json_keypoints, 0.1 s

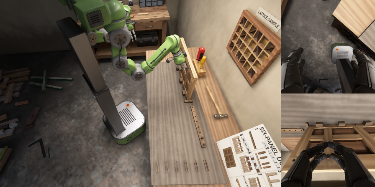R 460 -379 259, 35 -24 -91, 57 82 0, 0, tips 18 -6 146, 18 5 147, -18 12 147, -18 -13 147. L 425 314 230, 0 0 -100, 0 -100 0, 126, tips 18 74 147, 18 -74 147, -18 -74 147, -18 74 147. Base. Camera -219 -873 989, 31 54 -78, 81 -58 -8
{"right": {"points": [418.7, -350.4, 367.3, 454.5, -387.5, 258.5, 466.0, -371.1, 258.5], "thumb": [18.2, -5.7, 146.4], "index": [18.4, 4.7, 146.6], "middle": [-18.4, 12.4, 146.7], "ring": [-18.4, -12.6, 146.5]}, "left": {"points": [425.5, 314.3, 350.3, 425.4, 241.4, 230.2, 425.5, 387.5, 230.3], "thumb": [18.4, 74.0, 146.6], "index": [18.4, -74.1, 146.5], "middle": [-18.4, -74.1, 146.5], "ring": [-18.4, 74.1, 146.5]}, "base": [0.0, 0.0, 0.000]}

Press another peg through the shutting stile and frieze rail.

{"right": {"points": [429.4, -358.2, 367.6, 465.5, -395.3, 258.9, 477.0, -378.9, 258.9], "thumb": [18.2, 7.8, 139.7], "index": [18.4, -15.5, 135.9], "middle": [-18.4, -8.5, 136.5], "ring": [-18.4, 8.5, 137.4]}, "left": {"points": [425.6, 314.4, 350.2, 425.4, 241.5, 230.1, 425.5, 387.6, 230.3]}, "base": [0.1, -0.1, 0.000]}
